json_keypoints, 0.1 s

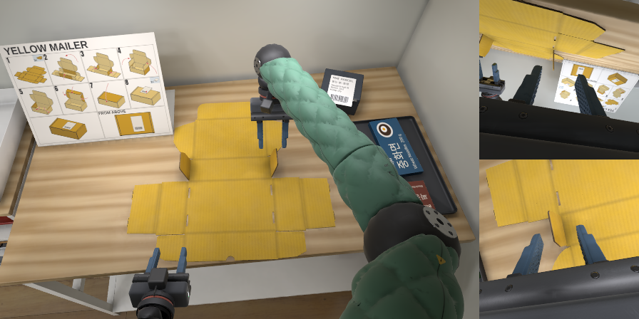R 774 -509 102, -48 10 -87, 21 98 0, 50. L 545 -206 92, 86 -18 -47, 21 98 1, 50. Base. Camera 298 -343 832, 52 -8 -85, -22 -97 -4
{"right": {"points": [831.7, -520.9, 206.4, 766.1, -542.8, 102.2, 780.9, -474.4, 102.1]}, "left": {"points": [441.5, -184.0, 147.7, 552.7, -171.9, 91.8, 537.9, -240.2, 91.3]}, "base": [0.0, 0.0, 0.000]}

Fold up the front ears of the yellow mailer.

{"right": {"points": [804.9, -521.7, 215.4, 749.8, -536.2, 106.6, 760.8, -485.4, 106.7]}, "left": {"points": [458.1, -179.9, 161.1, 560.3, -170.6, 92.1, 547.9, -229.1, 91.8]}, "base": [-0.1, 0.0, 0.000]}
